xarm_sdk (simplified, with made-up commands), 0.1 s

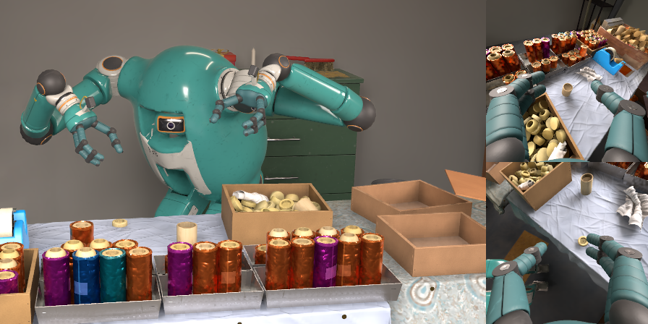R 496 101 170, -10 71 -70, 99 1 -14, 61, tips 0 -40 146, 12 38 147, -12 38 147. L 424 430 281, 88 2 -47, 9 -99 12, 70, tips 0 46 146, 12 -41 147, -12 -41 147. Camera 1896 1409 644, -81 -52 -25, -55 84 2
right.set_servo_cartesian([496.0, 100.6, 170.0, -168.8, -44.9, 82.6])
right.set_gripper_position(410)
right.move_thumb(0.0, -40.4, 145.9)
right.move_index(11.5, 37.6, 146.9)
right.move_middle(-11.5, 37.6, 146.9)
left.set_servo_cartesian([424.3, 430.2, 280.8, 165.3, -61.2, 18.2])
left.set_gripper_position(474)
left.move_thumb(0.0, 46.2, 145.6)
left.move_index(11.5, -41.3, 146.9)
left.move_middle(-11.5, -41.3, 146.9)

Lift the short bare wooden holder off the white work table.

right.set_servo_cartesian([502.0, 112.7, 151.6, -172.3, -42.3, 84.0])
right.set_gripper_position(319)
right.move_thumb(0.0, -36.4, 144.9)
right.move_index(11.5, 34.6, 145.9)
right.move_middle(-11.5, 34.6, 145.9)
left.set_servo_cartesian([436.5, 423.1, 263.5, 167.7, -59.4, 20.1])
left.set_gripper_position(435)
left.move_thumb(0.0, 44.2, 145.6)
left.move_index(11.5, -43.3, 146.9)
left.move_middle(-11.5, -43.3, 146.9)
